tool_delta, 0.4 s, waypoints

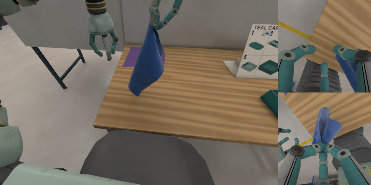R 57 113 369, -17 98 2, 37 9 -93, 0, tips 0 -8 144, 0 2 147, -10 2 145. L -136 248 437, 0 100 0, 61 0 79, 42, tips 0 29 147, 25 -15 146, -25 -15 146. Base. Head 9 49. Camera 1278, 0 75 66, 100 0 0

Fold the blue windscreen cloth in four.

R500500500500500500516t500515491i476484479m522491485 L500500500500500500499t500500500i500499500m500500500 B500500500 E501500
